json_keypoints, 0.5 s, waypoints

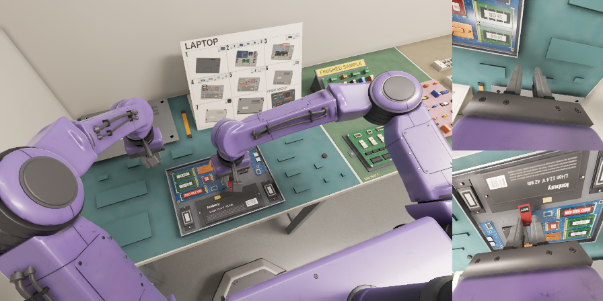R 417 46 61, -1 -1 -100, -1 100 -1, 19. L 540 250 73, 0 0 -100, 0 100 0, 25. Base. Camera 123 174 712, 50 -19 -84, -33 -95 2
{"right": {"points": [417.5, 47.3, 180.6, 417.0, 26.5, 60.9, 416.6, 65.3, 60.4]}, "left": {"points": [539.1, 250.1, 193.1, 539.6, 272.7, 73.2, 539.7, 227.9, 73.1]}, "base": [0.0, 0.0, 0.000]}

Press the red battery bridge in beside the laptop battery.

{"right": {"points": [418.3, 92.9, 169.3, 418.4, 82.8, 49.3, 418.2, 102.8, 49.3]}, "left": {"points": [539.0, 249.6, 193.2, 539.5, 272.2, 73.2, 539.6, 227.4, 73.1]}}
